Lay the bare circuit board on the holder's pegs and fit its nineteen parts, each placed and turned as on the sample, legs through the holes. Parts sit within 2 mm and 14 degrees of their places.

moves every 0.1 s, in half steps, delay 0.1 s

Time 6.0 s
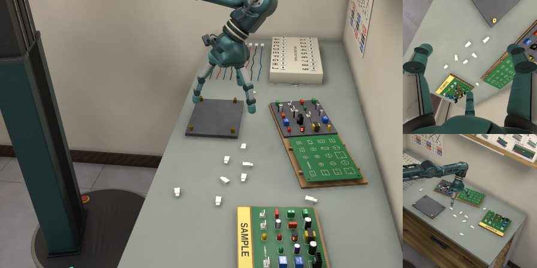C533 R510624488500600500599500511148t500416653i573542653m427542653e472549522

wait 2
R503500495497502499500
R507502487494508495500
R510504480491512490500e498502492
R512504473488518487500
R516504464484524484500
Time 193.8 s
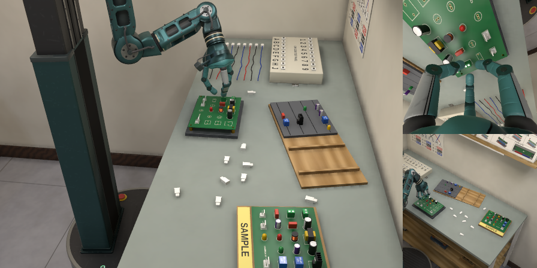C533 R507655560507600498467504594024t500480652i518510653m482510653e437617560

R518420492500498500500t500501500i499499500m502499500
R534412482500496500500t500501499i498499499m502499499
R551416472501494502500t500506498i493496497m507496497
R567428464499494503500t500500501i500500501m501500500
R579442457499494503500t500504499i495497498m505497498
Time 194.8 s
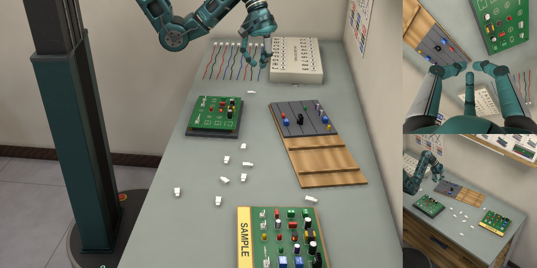C533 R538626544504600500458502591015t500484653i514508652m486508652e473608560

R595492449500490500500
R595494449500492500500
R595494449500492500500
R596496451500492500500
R593496453500492500500
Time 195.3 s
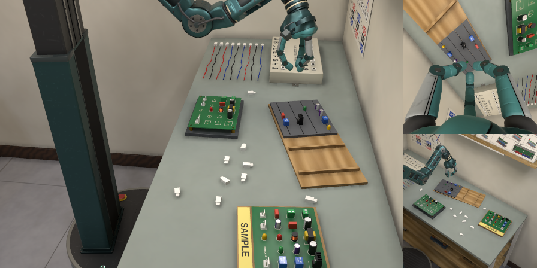C533 R563624530501600500451501587016t500484653i514508652m486508652e492595554

R584494457500492500500
R573492462500494500500
R562492471500494500500
R549492477
R536494483499498498500
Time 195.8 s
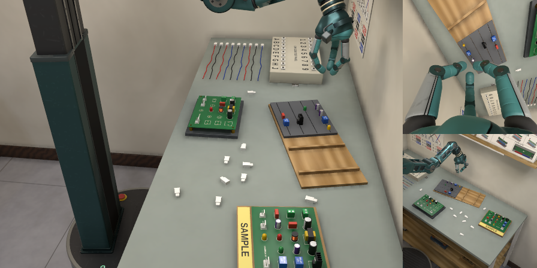C533 R582622520499600501446499584016t500484653i514508652m486508652e507576547

R525496488499498498500
hold
hold
hold
hold
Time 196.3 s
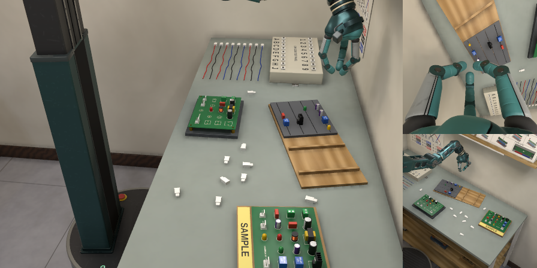C533 R586621518500600500445500583016t500484653i514508652m486508652e512567545

hold
R500506500
R500516500e500516500
R500530500e500534500
R500544500e500546500
R500552500e500546500
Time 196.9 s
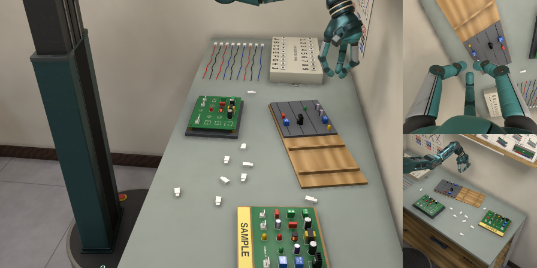C533 R586625518500600500445500583016t500484653i514508652m486508652e511571545

R500554500e500542500
R500546500e500540500
R500540500e500540500
R500536500e500540500
R500540500e500540500
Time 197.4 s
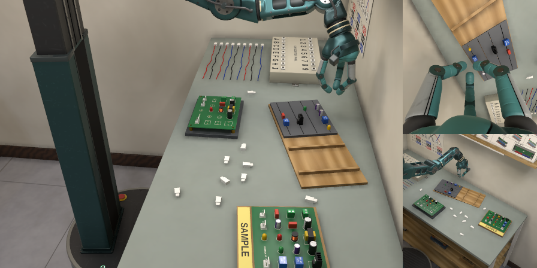C533 R586638518500600500445500583016t500484653i514508652m486508652e511582545

R500538500e500542500
R500542500e500544500
R500542500e500544500
R500544500e500544500
R500544500e500544500
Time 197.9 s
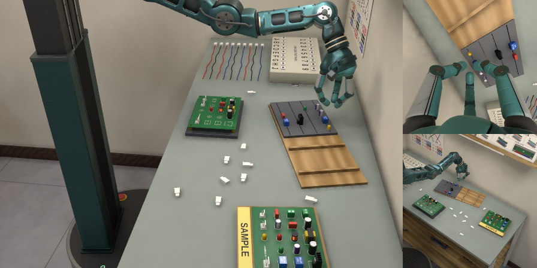C533 R586649518500600500445500583016t500484653i514508652m486508652e511595545

R500544500e500544500
R500542500e500544500
R500534500e500544500
R501522502e500534500
hold
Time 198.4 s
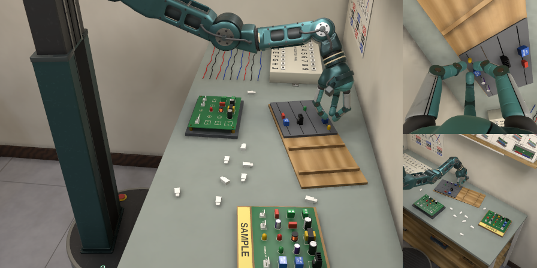C533 R586659518500600500445500583016t500484653i514508652m486508652e511604545

R500500500
hold
hold
hold
R500514500
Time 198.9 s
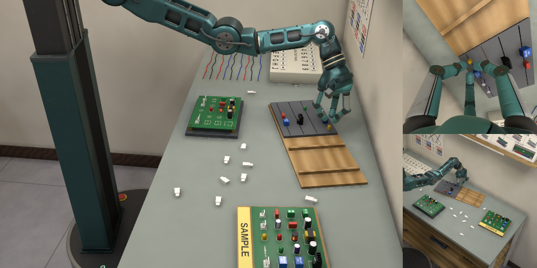C533 R586660518500600500445500583016t500484653i514508652m486508652e511606545

R498528501
R498534501
R500530500
R502520499
R500512500
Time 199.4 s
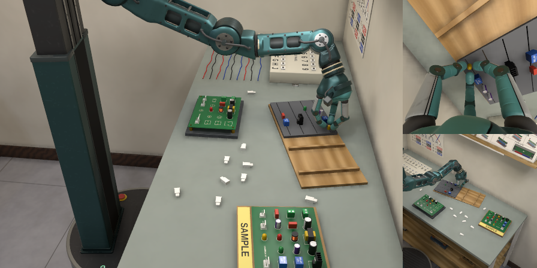C533 R586666518500600500445500583016t500484653i514508652m486508652e511606545

R500506500
hold
hold
Rt500503500i498499500m502499500
Rt500505500i496498500m504498500
Rt500506500
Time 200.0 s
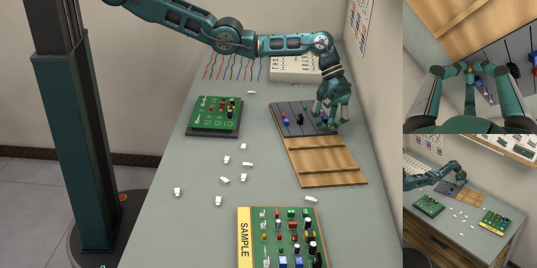C533 R586667518500600500445500583015t500484653i514508652m486508652e511606545

Rt500506500i496497500m504498500
Rt500503500i495497500m504497500
Rt500504497i494497496m506497496
Rt500509494i488493492m512493492
Rt500513492i484491488m517491488
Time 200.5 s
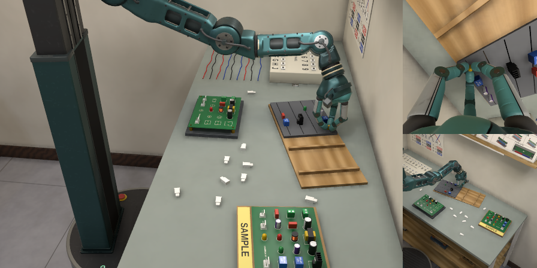C533 R586667518500600500445500583006t500489653i510506653m490506653e511606545

Rm516491490
Ri485491490
hold
hold
R500496500
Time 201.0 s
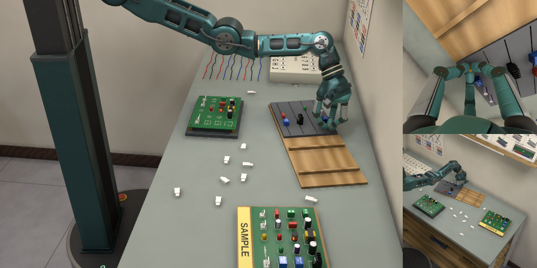C533 R586668518500600500445500583005t500490652i509505652m490506652e511606545

R500486500e500486500
R500470500e500470500
R500452500e500460500
R497448499e498460501
R498452501e498458501
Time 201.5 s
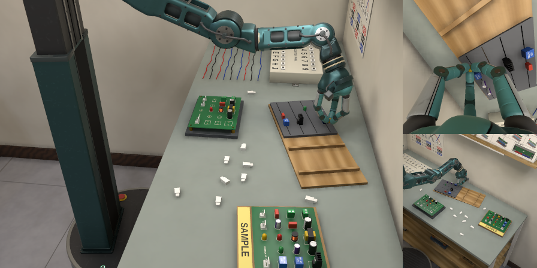C533 R586660518500600500445500583005t500490652i509505652m490506652e511601545

R500456500e500456500
R500458500e500456500
R500456500e500454500
R500456500e500454500
R500458500e500456500
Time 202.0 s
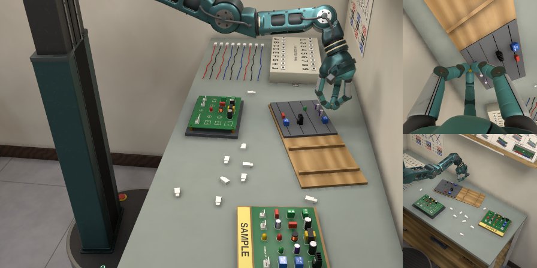C533 R586648518500600500445500583005t500490652i509505652m490506652e511590545

R500466500e500456500
R500482500e500470500
hold
hold
hold
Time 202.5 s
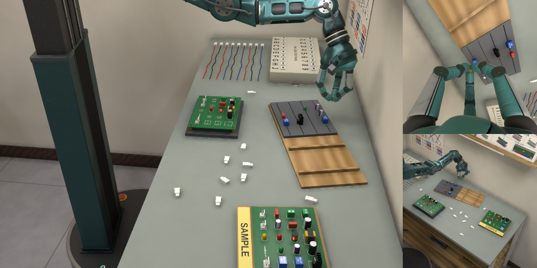C533 R586643518500600500445500583005t500490652i509505652m490506652e511581545

hold
R477502508500502500500
R451504518498504501500
R424508526498504501500
R411504531500506500500
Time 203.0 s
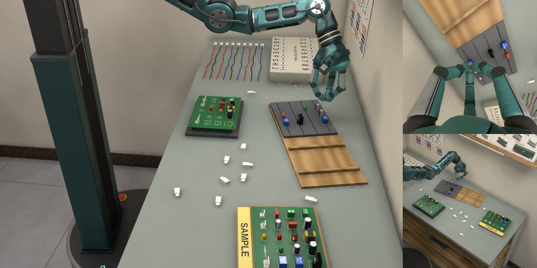C533 R580644520500600499446501584005t500490652i509505652m490506652e507590546

R401506533500506500500
R399504534499508503500
R396504533499508503500
R396504533501508502500
R395504531501506502500
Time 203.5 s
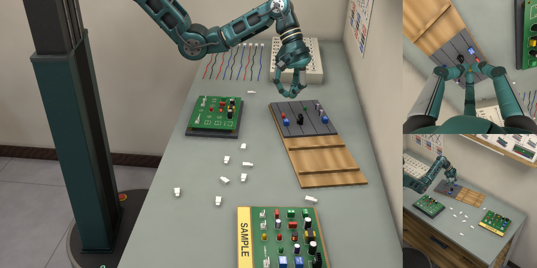C533 R554645528501600499452502587005t500490652i509505652m490506652e488612552

R395502531501506502500
R395500531501508502500
R395500531501508502500
R397502530501508502500
R396502528501506502500
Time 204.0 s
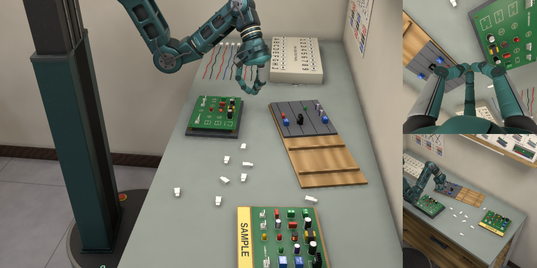C533 R528645536501600499457501590005t500490652i509505652m490506652e468624557

R395504527501506502500
R395506527501508502500
R397512526502508504500
R401518524502506504500
R419532520501506502500
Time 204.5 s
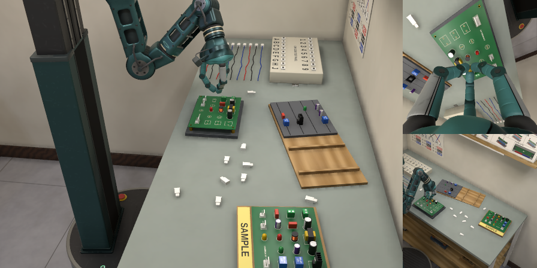C533 R499647544500600500463501593005t500490652i509505652m490506652e441631560

R439544515
R467552509
R488552503
R500544500
R502532499
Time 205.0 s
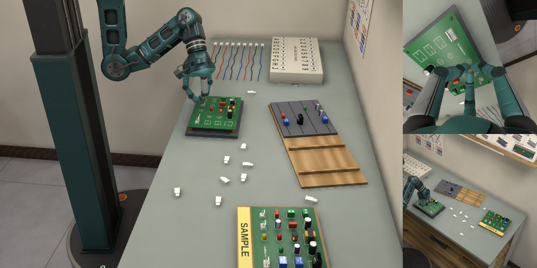C533 R490658546500600500465500594005t500490652i509505652m490506652e426631559

R500518500
R500506500
hold
hold
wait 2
R500502500
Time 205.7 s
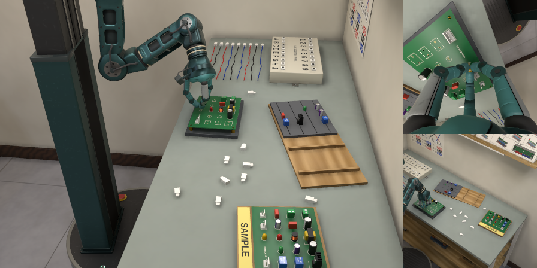C533 R491661546500600500465500594005t500490652i509505652m490506652e424630559

R501504497500502500500
R501506497t500511495i485493491m516491490
R502506499i485493491
R500506500i485493491
Rt500511494i485493491
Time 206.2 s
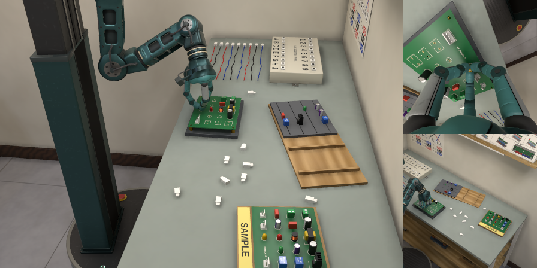C533 R491663546500600500466500594005t500491652i509505652m490506652e424630559

R500504500i484493491
R500506500i484493491
R500506500i484493491
Ri484492490
Ri484492490
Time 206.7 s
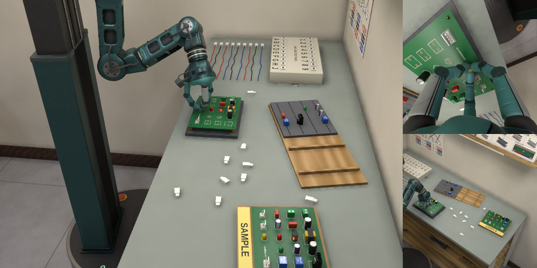C533 R491664546500600500466500594005t500491652i510506652m490506652e423630559

Ri484492490
Rt500508496i488494493m512493493
Rt500503499i496498498m504498498
Rt500499500i501500500m499500500
Rt500499500i501501500m499501500
Rt500498500i501501500m499501500
Rt500498500i502501500m498501500
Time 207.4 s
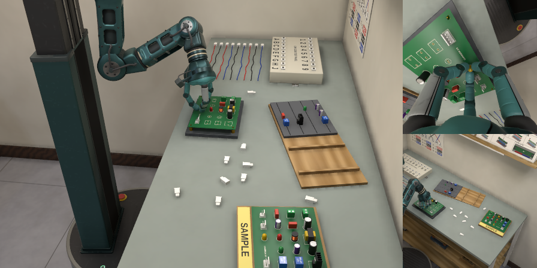C533 R491664546500600500466500594010t500488652i512507652m488507652e423630559

Rt500497500
hold
Rm500500499
hold
Rt500499500
Rt500499499
hold
Rt500501500
R500498500t500499501i501501500m499501501
R500494500
R500490500t500496500i502501500m497502501
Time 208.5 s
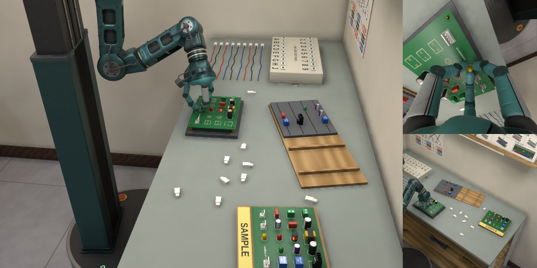C533 R491664546500600500466500594013t500486652i513507652m488507651e423630559

R500484500i502501500
R500478500i502501500
R500466500
R506458499500498500500t500502500i499499500m501499500
R534462497500494500500t500503499i495497498m505497498
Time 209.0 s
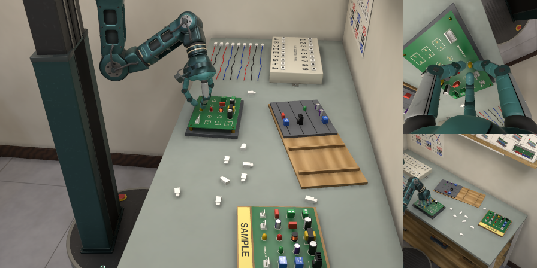C533 R491659545500600500466500594019t500482652i515509652m485509652e425631559

R568472495500488500500t500501500i499499500m501499500
R596482493501484502500t500503499i496498498m504498498
R609488491500480500500t500507497i491495495m509495495
R615492491500480500500t500500501i501501501m499501501
R613496492500480500500
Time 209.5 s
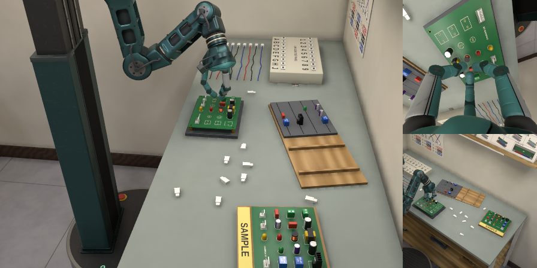C533 R508652544500600500456500590009t500486651i510506650m490506650e445630560

R613498492499480498500
R612498490501480497500
R613500492501480497500t500499500
R613502492499480498500
R613504492499480498500
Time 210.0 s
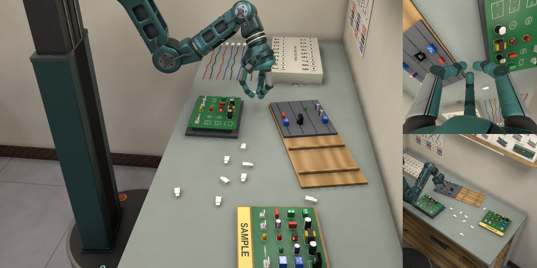C533 R538651542499600500440499580015t500484652i513508652m487508652e469624558

R613506492501480497500
R613508492501480497500
R610510491499480498500
R602514492499482498500
R591516493501484497500
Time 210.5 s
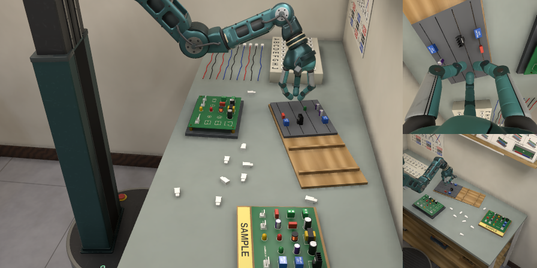C533 R567653539499600500427499568015t500484652i514508652m486508652e490611556

R575518496501486497500
R559522495500490496500
R534526497498494496500
R515526500
R503518503
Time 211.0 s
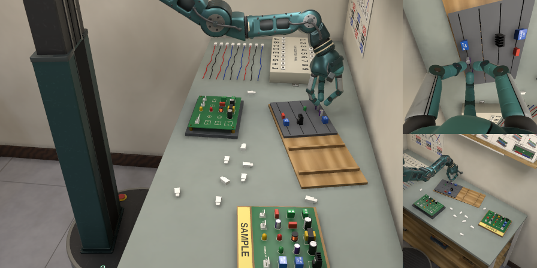C533 R584658538499600500420500560015t500484652i514508652m486508652e505595554

R501508502
R500502500
hold
hold
R500512500
R500522500
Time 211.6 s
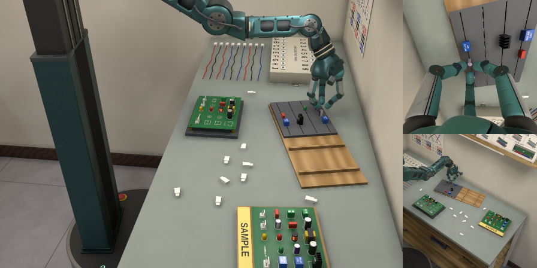C533 R585660538500600500420500560015t500484652i514508652m486508652e505594554

R500526500
R500524500500498500500
R500520500
R498514501
hold
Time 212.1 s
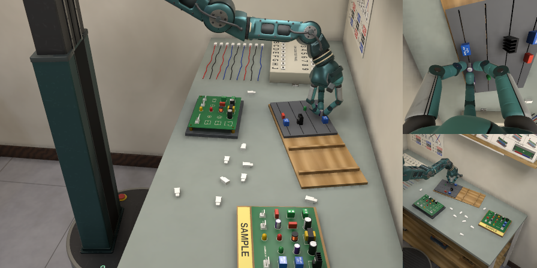C533 R585666538500600500419500559015t500484652i514508652m486508652e506592554

R500502500
hold
Rt500503500i498499500m502499500
Rt500505500i496498500m504497500
hold
